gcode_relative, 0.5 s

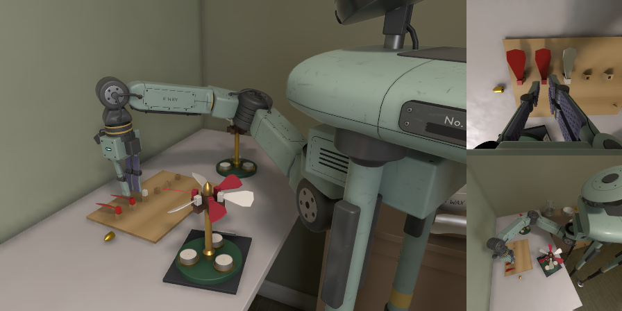R 671 228 934, -5 -4 -100, 35 -94 2, 16. Base. Camera -108 551 1362, 70 -60 -39, -65 -76 1

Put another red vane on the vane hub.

G91 G1 X-0.9 Y-0.2 Z-15.0 A0.0 B0.0 C1.1 S16.5
